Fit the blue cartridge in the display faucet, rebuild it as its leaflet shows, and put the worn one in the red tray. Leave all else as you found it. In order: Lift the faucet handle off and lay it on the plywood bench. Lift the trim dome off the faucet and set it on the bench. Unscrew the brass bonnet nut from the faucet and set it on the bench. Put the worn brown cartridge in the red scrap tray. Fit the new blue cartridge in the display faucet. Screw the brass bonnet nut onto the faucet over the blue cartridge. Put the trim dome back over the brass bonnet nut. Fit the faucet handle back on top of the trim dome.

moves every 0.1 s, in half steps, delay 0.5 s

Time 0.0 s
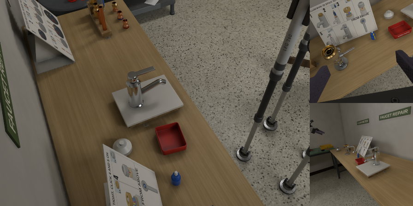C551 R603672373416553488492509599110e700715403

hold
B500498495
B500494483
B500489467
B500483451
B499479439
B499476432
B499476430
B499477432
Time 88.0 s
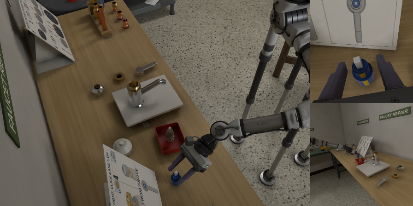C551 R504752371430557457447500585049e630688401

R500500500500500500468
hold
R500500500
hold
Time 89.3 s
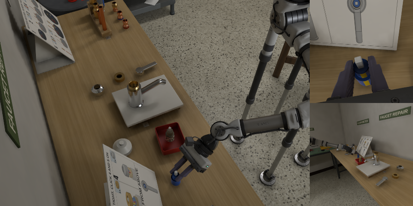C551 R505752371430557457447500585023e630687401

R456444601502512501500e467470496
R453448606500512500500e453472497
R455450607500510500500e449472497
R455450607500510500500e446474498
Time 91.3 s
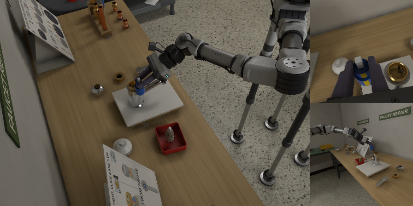C551 R473709444422558475468498595023e588661403

R473502556e441496524
R474504554501500498500
R479510548
R487518529
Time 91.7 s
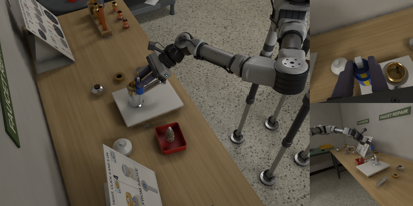C551 R472709447422558475469498595023e587661403

R494526513
R499528502
R500526500
R500518500
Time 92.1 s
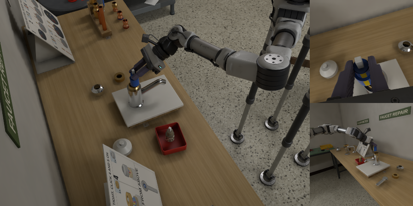C551 R467710457423558475468498595023e576661408

hold
hold
hold
R502518501
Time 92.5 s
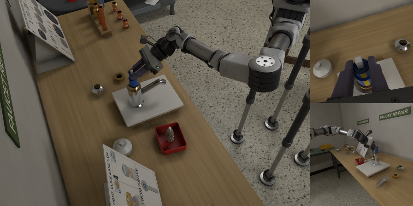C551 R466716460422558475468498595023e572666409

R502536501
R502542501e495520502
R500530500
R502514501
hold
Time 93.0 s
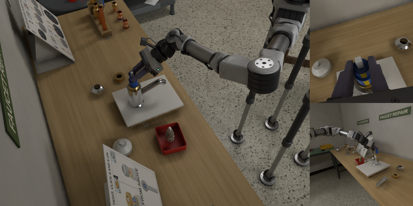C551 R466717460423558475468498595023e571667409

R500510500
hold
hold
R500504500
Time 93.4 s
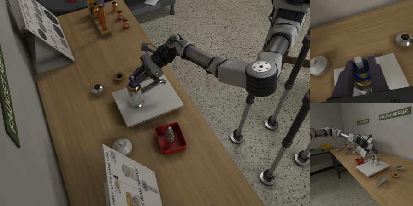C551 R466723460422557475468499595023e571670410

R500500500501500498523
hold
hold
hold
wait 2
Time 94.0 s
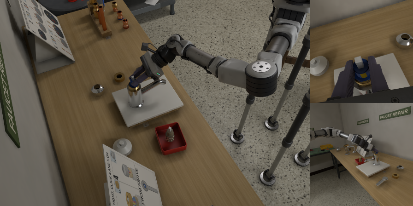C551 R466723460422558475468499595023e571670410

hold
hold
R509476504
R518448510503498499503
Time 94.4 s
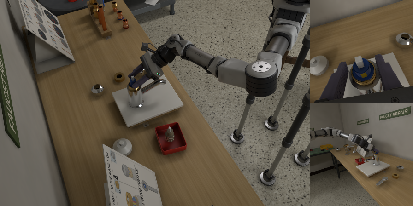C551 R466723460422558475468499595046e571670410

R513422525512492492500e494450508
R497418542525484483509e470448524
R473440567537474470500e431466548
R457476582546466461505e405494567
R449522591547460457500
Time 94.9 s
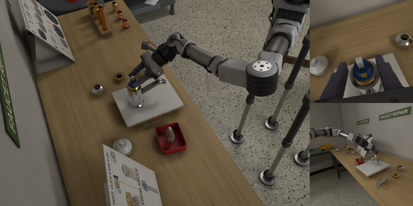C551 R467720461422558475468498595046e571669409

R449558591545456457505
R453586586538456458500
R458600580532456462505
R462608573525458463500
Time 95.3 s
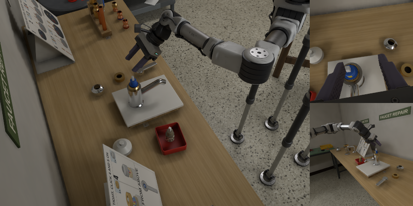C551 R465706471435573478455486588060e565660414

R463608569521458463503
R465606565518460464500
R471604557514464469500
R479592537509476480500
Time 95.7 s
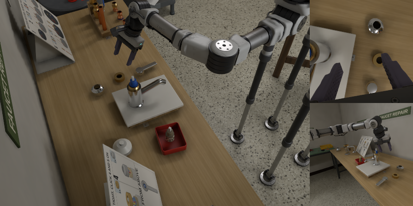C551 R455718489465593489426481564070e544667432

R490572518502488490500
R495540502
R498514499
hold
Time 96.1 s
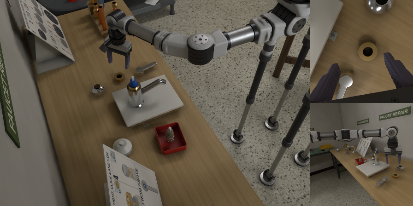C551 R446742505496600499407497535073e528682462

hold
hold
hold
R499500497
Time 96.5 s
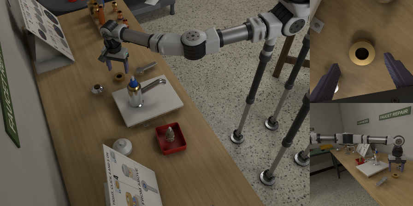C551 R445751507501600500405501530073e526686470

hold
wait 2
R500522500
R500546500
R500560500
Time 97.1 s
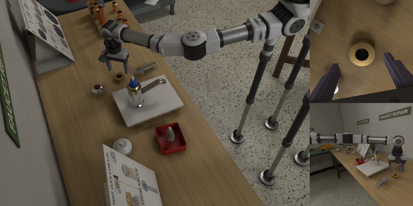C551 R445751507500600500405500530073e527686469

R499554502
R500534500
hold
hold
R500498500500500500460
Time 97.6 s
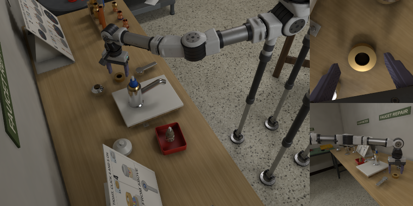C551 R445757506500600500405500530073e527688470

R500500500500500500460
R500500500500500500460
hold
hold
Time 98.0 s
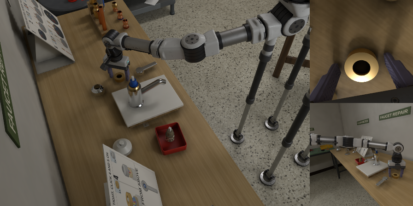C551 R444763507500600500405500530073e527692472

R500500500500500500460
R500500500500500500490
R500500500500500500490
R500500500500500500490
hold
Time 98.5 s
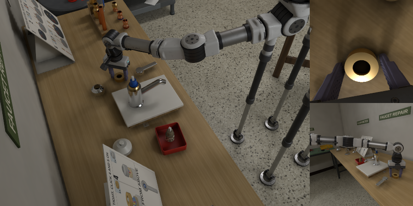C551 R444763507500600500405500530052e527692472

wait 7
R499500502
hold
hold
hold
R500476500
R501448498
R501416492502494501500
R507402484502488501500
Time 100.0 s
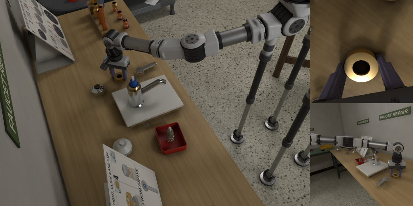C551 R444763507500600500405500530050e527692472

R514392467500478500500
R523392453501470498500
R528392442501462498500
R530396437501458498500
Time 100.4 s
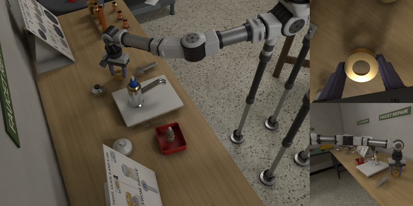C551 R444756507500600500405500530050e527690471

R534402428498454499500
R537410420500450500500
R541424411500444500500e541472426
R546436405501438498500
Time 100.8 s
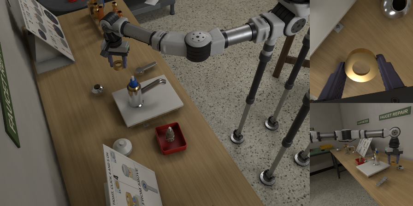C551 R448735499500600500401500514050e528680460

R549458399499434497500
R548478401498436499500
R537506427500452500500
R523526458500472500500
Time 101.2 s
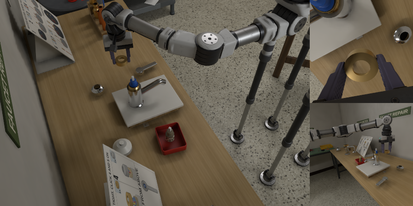C551 R455716484499600500402499480050e535670446

R509526484
hold
R500502500500500500500
R500500500
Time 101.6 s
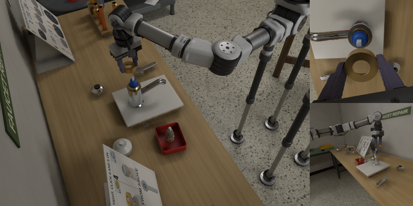C551 R465708464500600500420500440050e545667431

hold
R500508500
R500526500
R500540500
R500546500
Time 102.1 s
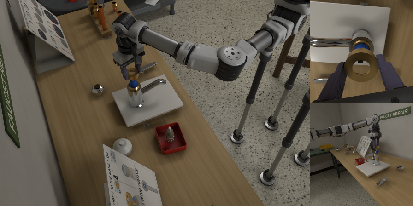C551 R467712461500600500425500434050e549669426

R500542500
R500538500
R500532500
R500528500
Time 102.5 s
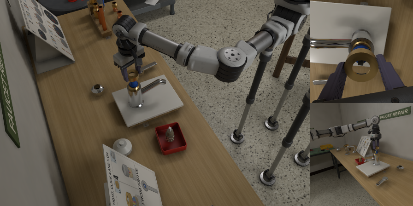C551 R467715461500600500425500434050e549670426

R502522501
hold
hold
R500512500500526500500
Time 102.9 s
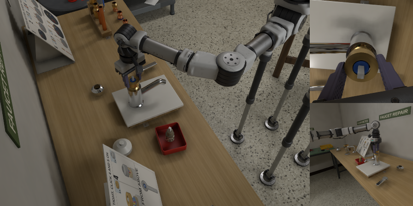C551 R467725461501600500425500434050e549675425

R500512500500556500500
R500510500500586500500
R500510500500606500500e497508501
R500510500501620498500
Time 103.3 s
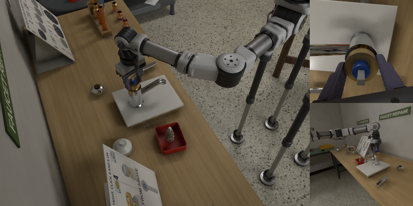C551 R467726461500600500425501434050e549676426

R500510500501624498500
R500510500503624499500
R500510500503624499500
R500510500501624498500
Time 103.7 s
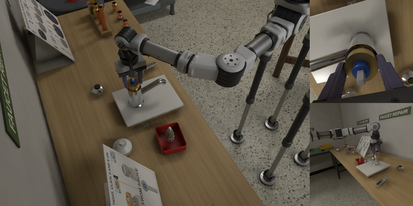C551 R467726461500600500402500481050e549676426

R500508500501624498500
R500508500501624498500
R500508500501624498500
R500508500502624496500
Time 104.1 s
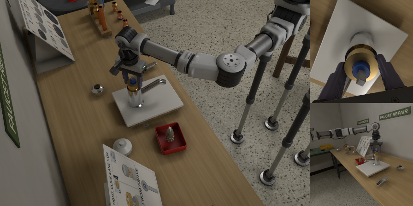C551 R467726461500600500415500552050e550676425

R500508500502626496500
R500508500501626498500
R500508500501624498500
R500506500501624498500
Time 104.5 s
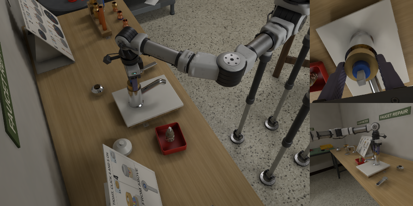C551 R467726461500600500483500599050e550675425

R500506500502624496500
R500506500502624496500e497514501
R500506500502624496500
R500506500502624496500
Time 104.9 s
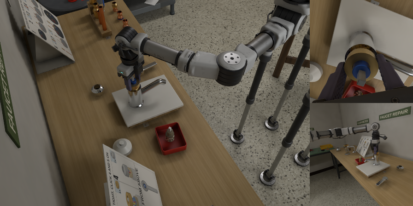C551 R467726461500600499564501577050e550674425

R500506500502624496500
R500506500502624496500
R500504500500624496500
R500504500499624497500
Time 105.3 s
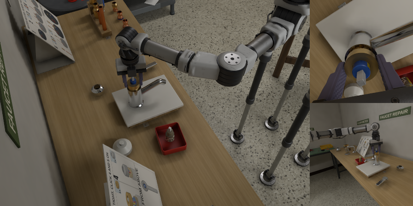C551 R467726461499600499600501502050e550674425

R500504500499618497500
R500504500499600497500
R500504500498576499500
R500504500498544499500
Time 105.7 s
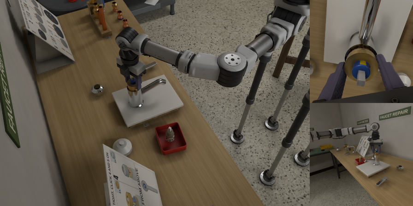C551 R467726461499600500567501426050e550674425

R500504500498518499500
hold
R500504500498502499500
hold
